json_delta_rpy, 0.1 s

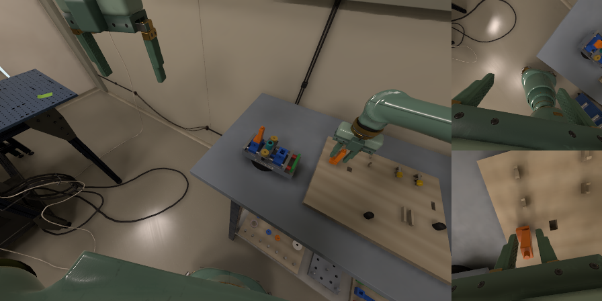R 570 -312 53, 0 0 -100, -39 -92 0, 32. L 444 259 358, 0 0 -100, 0 -100 0, 110. Base. Camera 162 14 514, 61 12 -78, 19 -98 0

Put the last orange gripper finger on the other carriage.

{"right": {"position": {"x": 0.3, "y": 0.1, "z": 0.1}, "rotation": {"roll": 0.0, "pitch": 0.0, "yaw": 0.3}, "grip": 0.00}}
